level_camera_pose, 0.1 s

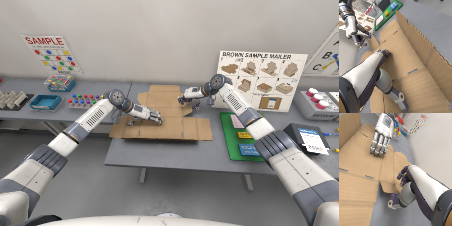R 97 575 526, -11 99 5, -93 -12 34, 30, tips 16 15 107, 16 77 107, 6 44 74, -10 40 66, -22 39 60. L -130 623 436, 2 100 2, -100 2 -5, 96, tips 15 37 105, 21 -130 107, 4 -130 108, -13 -131 104, -30 -124 85. Base. Head 3 50. Camera 620, 0 77 64, 100 0 0
R524644381489599505407488534030t500500500i500500500m500500500r500500500l500500500 L468656359502600502400502495096t500500500i500500500m500500500r500500500l500500500 B500500500 E500500

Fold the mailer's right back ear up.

R520643381488599504407488534027t502503499l501500500 L467659358500600500400500497096t498495504m503509506l500499499
